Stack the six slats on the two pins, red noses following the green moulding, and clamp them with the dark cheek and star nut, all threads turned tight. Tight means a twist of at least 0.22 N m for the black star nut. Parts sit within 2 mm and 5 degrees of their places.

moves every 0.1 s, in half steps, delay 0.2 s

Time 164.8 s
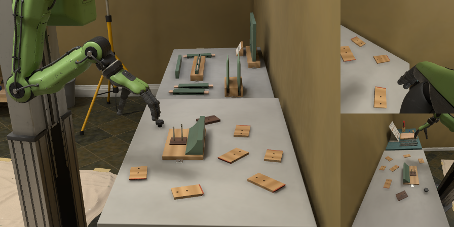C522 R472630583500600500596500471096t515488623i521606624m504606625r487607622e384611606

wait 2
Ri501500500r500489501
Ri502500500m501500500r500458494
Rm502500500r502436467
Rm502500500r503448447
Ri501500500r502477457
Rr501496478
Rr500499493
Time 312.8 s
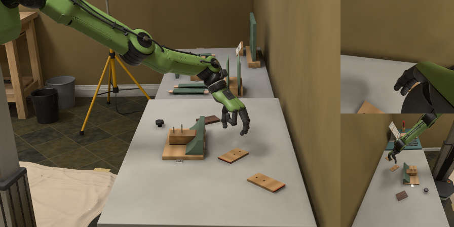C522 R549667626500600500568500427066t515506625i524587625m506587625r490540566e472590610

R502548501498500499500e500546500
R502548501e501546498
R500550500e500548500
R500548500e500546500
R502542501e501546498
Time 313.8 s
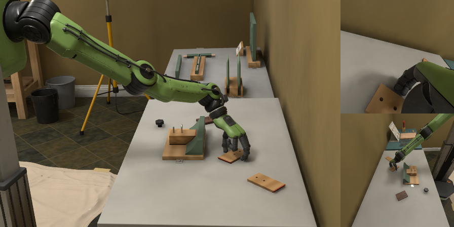C522 R549688626500600500568500427066t515506625i524587625m506587625r490540566e472611610

Rm501501501
Ri500498500m501499501
Rt500504500i500495500m500495501
Rm500495500
Ri500495500m500495500
Rt500503500i500495500m500495500
Ri500495500m500495500
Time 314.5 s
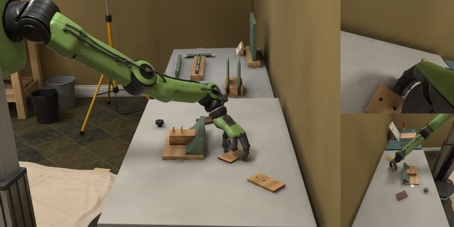C522 R549688626501600500568500427060t515509625i524583625m506585625r490540566e472611610

Rt500504500i500495500m500495500
Ri500495500m500495500
Rt501499500i499500500m500495500
Rm500495500
Rt501501500i500499500m500499500
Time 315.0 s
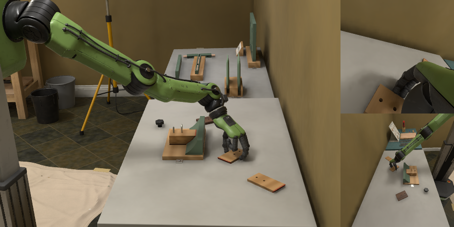C522 R549688626500600500568500427054t514510625i524578626m506579625r490540566e472611610

Rt500507500i500497500m500499500r500500499
Rt500510499i500495499m500498499r500500497
hold
Ri500494499m500496499r500500497
Rt500509500m500496500r500500497
hold
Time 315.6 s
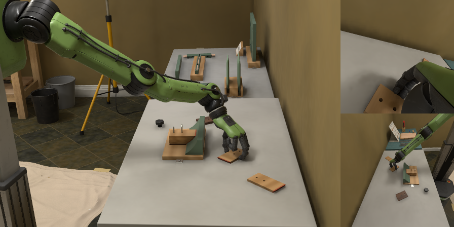C522 R549688627500600500568500427053t515510624i524578625m506578625r490540563e472611610

Rr500500497
R498500499
R498488499e498484499
R498470499i499495500r500501498e498466499
R497450501e501454498
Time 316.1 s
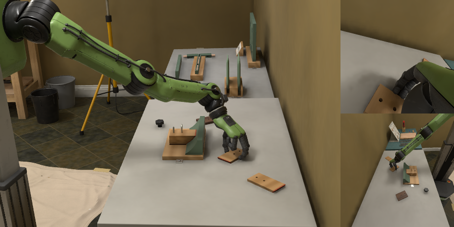C522 R549688626500600500568500427052t515510625i524577625m507578625r490540559e472610610

R496440500e500454496
R498444499r500501499e501454498
R501448498e501452498
R500454500e500454500
R498452499e500454500
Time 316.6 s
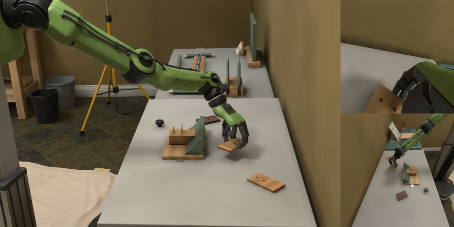C522 R549675626500600499568499427052t515510625i524577625m507578625r490542557e472598610

R496456498e499454502
R498468499e498458504
Re500476504
R500498500
hold
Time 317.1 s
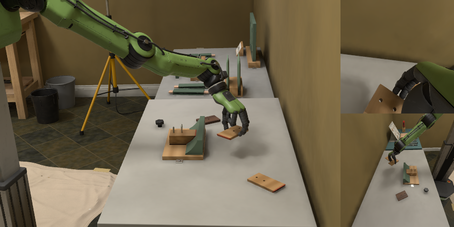C522 R549665626500600500568500427052t514510625i524577625m507578625r490542557e472587610

hold
hold
R503502504500488496500
R508506506500474491500
R510508507500462487500
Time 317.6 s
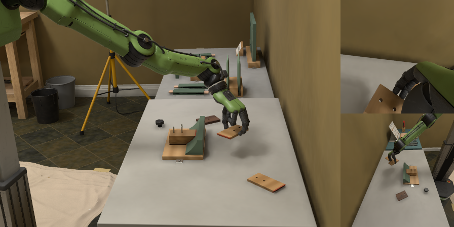C522 R549665626500600500568500427052t514510625i524577625m507578625r490542557e472588609

R510506507501452483500
R506504507502448481500
R498498508501446483500
R492490507501446483500
R485486508501444485500
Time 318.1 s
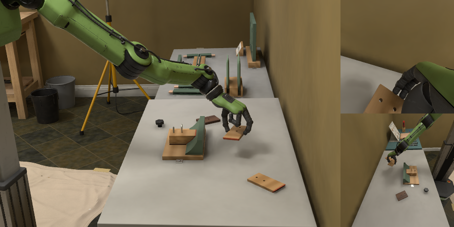C522 R552667628514599503590489458052t514510625i524577625m507578625r490542557e469594591

R479482508501444487500
R472478509501444489500
R465472508500444491500
R460466510499444493500
R454464514498444495500
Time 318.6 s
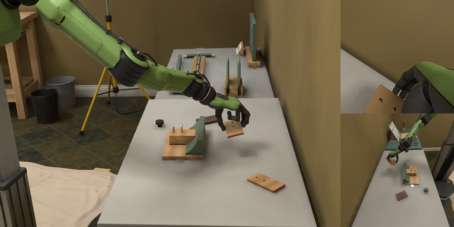C522 R547662631523597512597476507052t514510625i524577625m507578625r490542557e470588569

R450462516495444497500
R447460519494446499500
R445458523491446500500
R443458527489444504500
R441458532487444505500
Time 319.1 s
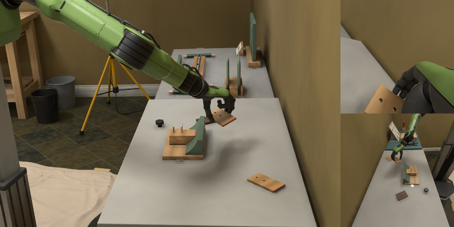C522 R535652635519597518581475553052t514510625i524577625m506578625r490542557e477569559

R438458537487446505500
R438460542484446506500
R437464545481446507500
R434468546481448507500
R439472545484454506500
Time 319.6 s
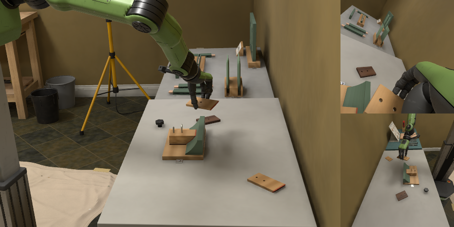C522 R518642644507599512546486588052t514510625i524577625m507578625r490542557e488545569

R450476536487462505500
R463484527489472504500t499509499i500496499r500501500
R474488517492482503500
R488494507
hold
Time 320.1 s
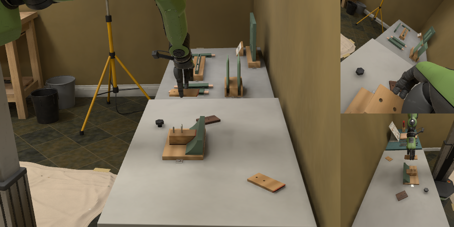C522 R505637653501600501513499599052t514511624i524577625m507578625r490543557e491531585

R500500500
hold
Rt502509500i500496500m499496499
R499508502e500510500
R499520502e500524500
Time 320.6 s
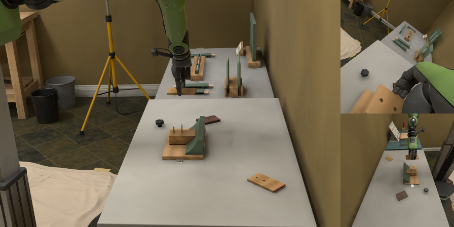C522 R504636654500600500512500599052t513511624i524577625m507578625r490543557e491531586

R500536500e500536500
R502548501e500544500
R502560501e500548500
R501558503e500548500
R500554504502498501500e500546500
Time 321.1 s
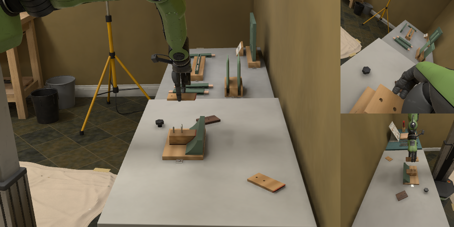C522 R504644653500600500512500599052t514511625i524577625m506578625r490543557e491540586

R499552506e500546500
R499552506e500546500
R502552505e500546500
R502552505e500546500
R502548505e500546500
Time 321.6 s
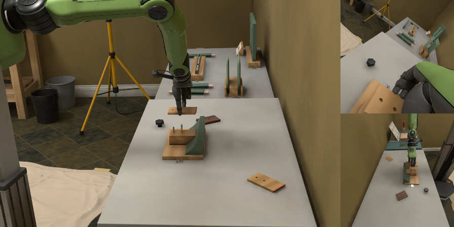C522 R504657653501600499511501599052t514511625i524577625m506578625r490543557e491553586

R500540504e500544500
R500524504e500526500
hold
hold
hold
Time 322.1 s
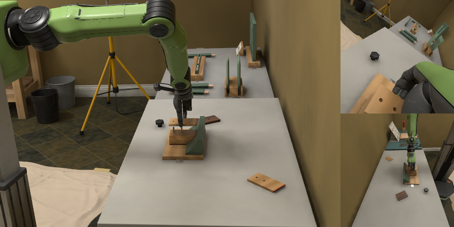C522 R504666654500600500511500599052t514511625i524577625m506578625r490543557e491561586

hold
hold
R498502499500502500500
R496502500500504500500t500508500i499495500m500496499
hold
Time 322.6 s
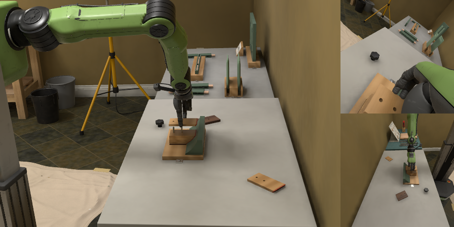C522 R504666654500600500512500599052t514511625i524577625m506578625r490543557e491561586

hold
hold
R502498501500498500500
R501496503
R501496503500498500500
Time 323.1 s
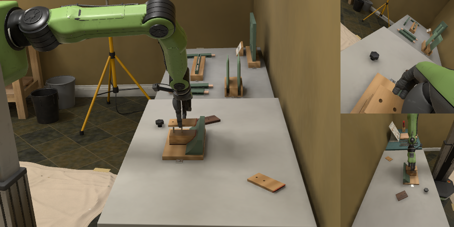C522 R504666654500600500513500599052t514510625i524577626m506577625r490543557e491561586

hold
hold
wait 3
R498506499t500509499
R500514500e500512500
R500514500e499514502
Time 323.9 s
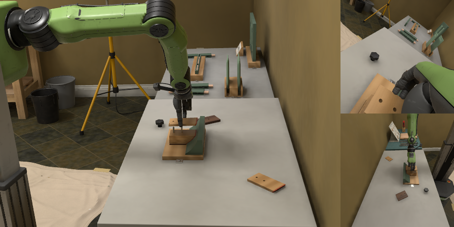C522 R504666654500600500512500599052t514510625i524577626m506577625r490543557e491561586

hold
hold
hold
R498502499
R500508500e500508500
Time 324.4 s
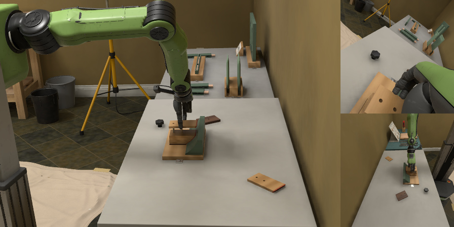C522 R504668654500600500512500599052t514510624i524577626m506577625r490543557e491563586

R500514500e500514500
R500512500e499512502
hold
hold
hold
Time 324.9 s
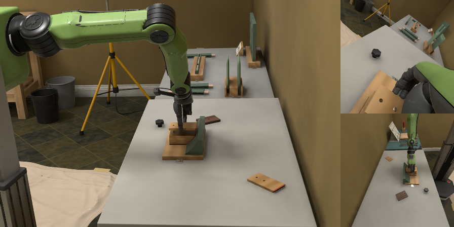C522 R504670654500600500512500599052t514510624i524577626m506577625r490543557e491565586

R500504500
R500516500e499516502
R500528500e499528502
R499530502e499530502
R499518502e499518502
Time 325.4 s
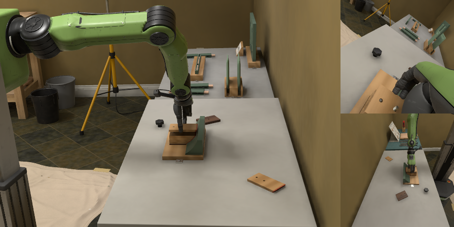C522 R504673654500600500512500599052t514510624i524577626m506578625r490543557e491568586

hold
hold
hold
hold
Rt500506500i500497500m500498500
Rt500501500i500499500m500499500
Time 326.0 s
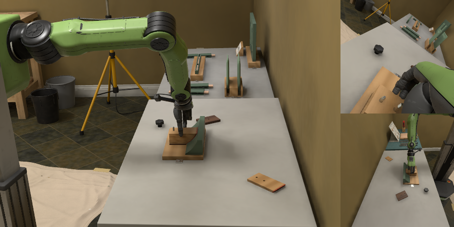C522 R504675654500600500512500599052t514510624i524577626m506577625r490543557e491570586

Rt500499500i500501500m500501500
Rt500498500i500502500m500502500
Rt500497500i500504500m500504500
Rt500495500i500507500m500507500r500500501
Rt501496500i500509500m500507500r500498505
R500500500t501499500i500506499r500499505
Rt501501500m500503500r500499505
Rr500499505
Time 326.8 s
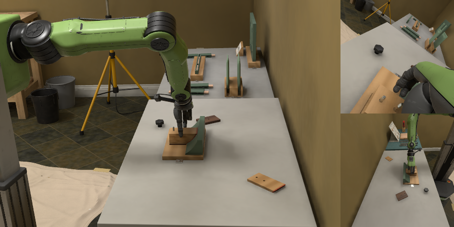C522 R504675654500600500512500599066t514504624i524586626m506585625r490542559e491570586

hold
hold
R500498500t500501500r500500501
R500486500e500486500
R500470500e500470500
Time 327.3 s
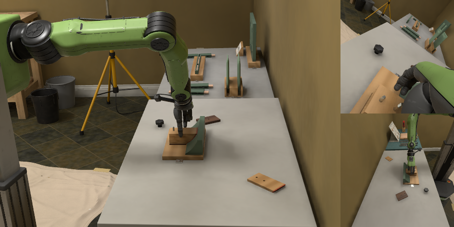C522 R504675654500600500512500599067t515506624i524587625m506587625r490540565e491570586

R498454499e500458500
R498448499e500454500
R498450499e500452500
R499462497e500460500
R499480497
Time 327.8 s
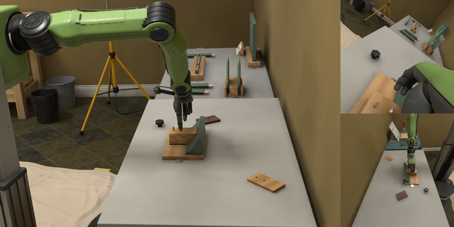C522 R504666654500600500512500599066t515506624i524587625m506587625r490541566e491560586

hold
hold
hold
R499500502
R502500501
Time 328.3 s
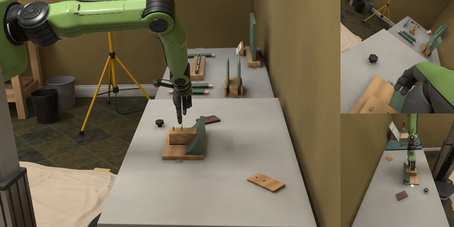C522 R504662654500600500512500599066t515506624i524587625m506587625r490541566e491557586

R526496497500504500500
R555494491502510501500
R588494473502518501500
R607498451501524503500
R612500431501526503500
R604502419501526503500
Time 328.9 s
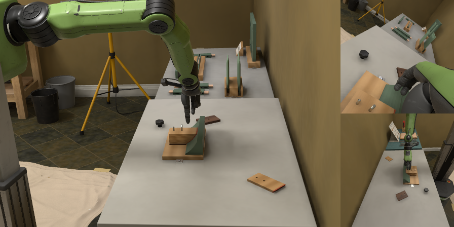C522 R517661650499600501521499598066t515506624i524587625m506587625r490541566e491559583

R597502411499528502500
R590502403497528501500
R581502397497528501500
R575500392497528501500
R569496386498528499500
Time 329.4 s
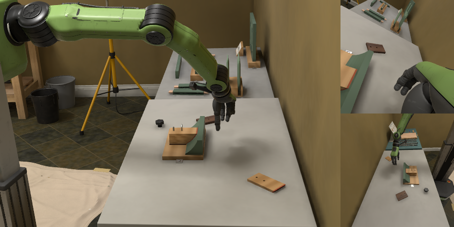C522 R543662628497600501543500590066t515506624i524587625m506587625r490541566e490566575

R563492384498528499500
R557488383498528499500
R552486383497528496500
R543484394497526496500
R532486409497522496500
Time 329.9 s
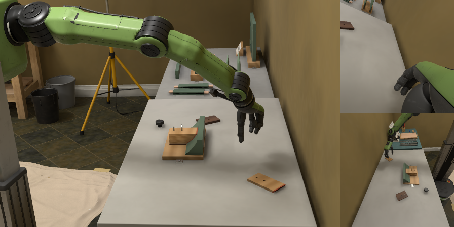C522 R559660598497600501565501576066t515506624i524587625m506587625r490541566e487572567

R522488433499516497500
R512492455499510497500
R508494479498506499500
hold
hold
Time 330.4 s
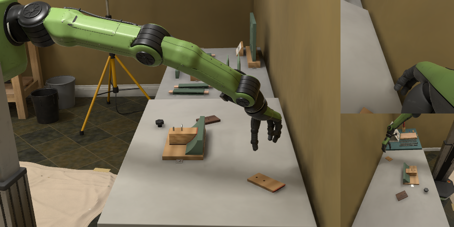C522 R566657579500600500576500565066t515506624i524587625m506587625r490541566e486575564

hold
hold
hold
R498502499
R500512500e500514500
R500526500e500530500
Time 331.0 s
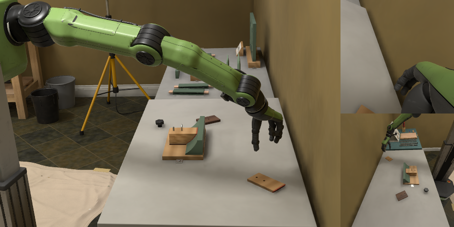C522 R566657579500600500576500565066t515506624i524587625m506587625r490541566e486574564

R500540500e500542500
R500550500e499546497
R500558500e497550496
R500556500e497550496
R502550501e499548497
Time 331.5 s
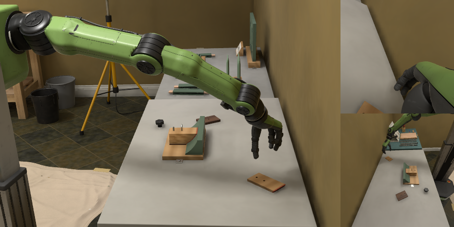C522 R566666579500600500576500565066t515506624i524587625m506587625r490541566e486585563

R502548501e500548500
R504548502e500548500
R502546501e500546500
R503546499e500548500
R503546499e500548500
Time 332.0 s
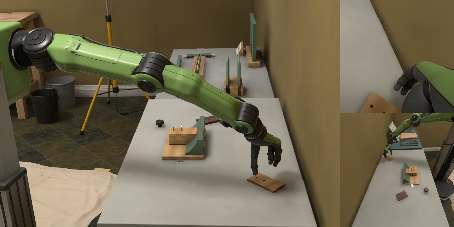C522 R566679579501600500576500565066t515506624i524587625m506587625r490541566e486597563

R502540501e500546500
R502528501e501536503
hold
hold
hold
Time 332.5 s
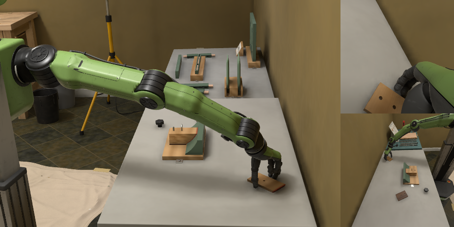C522 R566688579500600500576500565066t515506624i524587625m506586625r490541566e486607564

hold
hold
Rt500505500i500494500m500495500
hold
Rt500505500i500494500
Rt500505500i500494500m500495500
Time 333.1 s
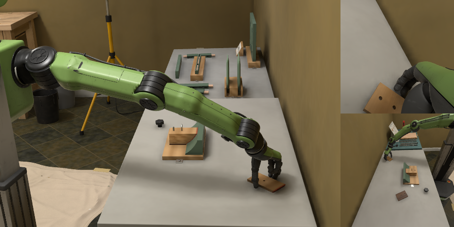C522 R566688579500600500576500565061t515508624i524583625m506584625r490541566e486607564

Rt500505500
Rt500505500i500495500m500496500
Rt500501500i500501500m500496500
Ri500501500m500496500
Rm500496500
Rt500503500i500499500m500500501
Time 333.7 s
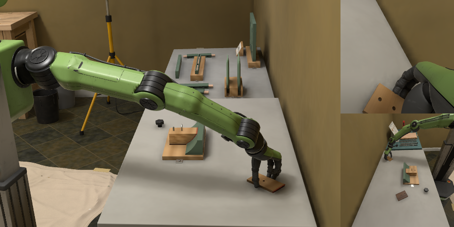C522 R566688579500600500576500565054t515509624i524579625m506578625r490541566e486607564

Rt501508500i500497500m500499500r500500498
Rt501510500i499496500m500498500r500500497
Ri499495500m500497500
Rr500500497
Rm500496499r500500497
hold
Rt500509499r500500497
R498502499
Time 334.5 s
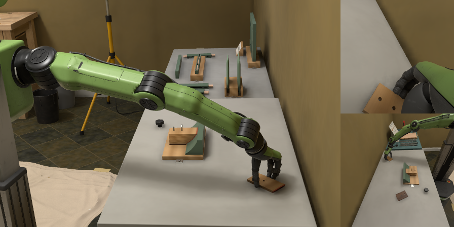C522 R566688579500600500576500565052t515511625i524578625m506578625r490541561e486607564

R498492499e499488497
R498476499r500501498e499472497
R498458499e500458500
R496446500e501454503
R497440501r499501499e501450503
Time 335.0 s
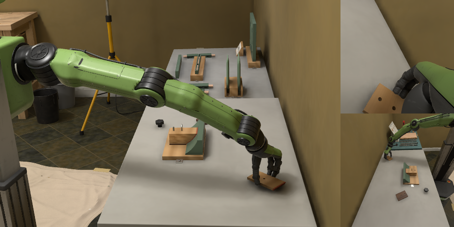C522 R566684579500600500576500565052t515511624i523578625m506578625r490541557e486602564

R498444499e501452503
R498448499e500454500
R497450501e500454500
R497450501e500454500
R495452502e500454500
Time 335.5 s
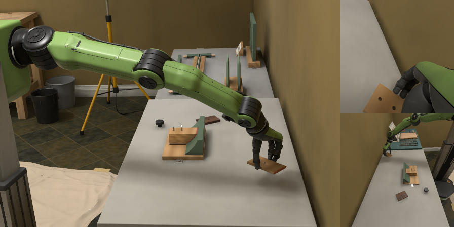C522 R566670579499600500576501565052t515511624i523578625m506578625r489542556e486589564

R496452500e500454500
R497452501e500454500
R497458501e499456497
R496470500e497464496
hold
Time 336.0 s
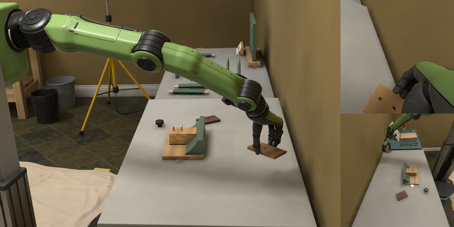C522 R566658579499600500576501565052t515511624i523578625m506578625r489542556e486576564

R500496500
hold
R502498501
hold
R496498503
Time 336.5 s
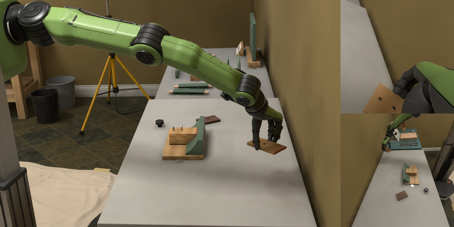C522 R566656579500600500576500565052t515511624i523578625m506578625r489542556e486574564

R491504524502494501500
R484510552501488503500
R473516587501480503500
R460518609501474503500
R450516620501470503500
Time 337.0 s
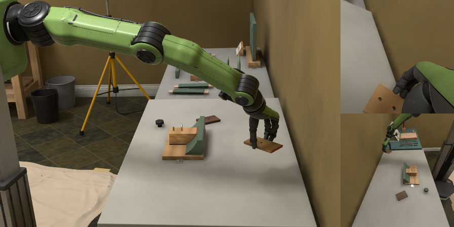C522 R563658589498600500571501571052t515511624i523578625m506578625r489542556e487572566

R444510620502470501500
R439508615502472501500
R434506613502472501500
R429502610503472499500
R421498607503472499500
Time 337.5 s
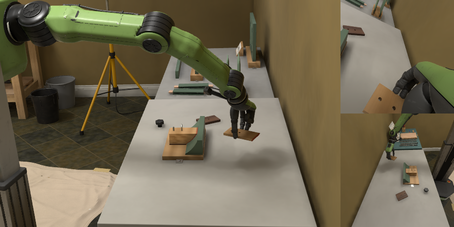C522 R548662619497600500550501586052t515511624i523578625m506578625r489542556e489567574

R413496601503472499500
R408496594503472499500
R401496584501474498500
R395496574501474498500
R399498556501476498500
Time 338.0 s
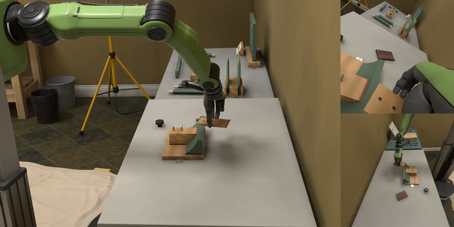C522 R526661644499600501527500596052t515511624i523578625m506578625r489542556e491560582

R410502537501480498500
R432504519498486499500
R454504509500492500500
R477502502500496500500
hold
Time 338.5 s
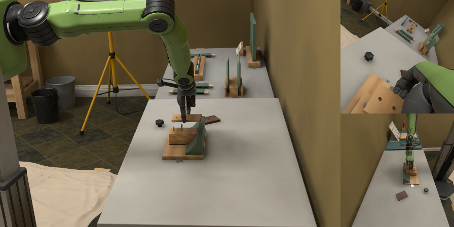C522 R505662653500600500512500599052t515511624i523578625m506578625r489542556e491557585

hold
R500502500
R500512500e500512500
R500522500e500522500
R500522500e499522502
Rt499508500i501495500
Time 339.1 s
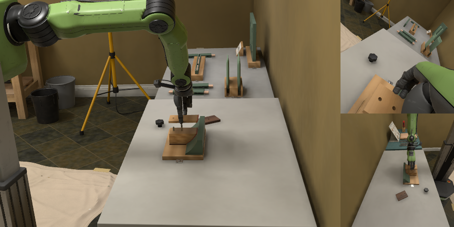C522 R504664653500600500512500599052t515511624i523578625m506578625r489542556e491560585

hold
hold
hold
hold
R499500502500498500500t502509499i499496499
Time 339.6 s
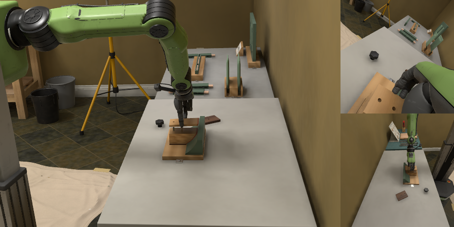C522 R504666654500600500512500599052t513511625i525577626m506578625r489542556e491561585

R498498504
hold
R497498501
hold
hold
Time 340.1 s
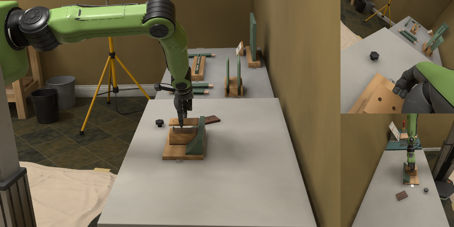C522 R504666654500600500511500599052t514511624i524578625m506578625r489542556e491561586

R500500500
R500506500e499506502
R500512500e499512502
R499514502e499514502
hold
hold
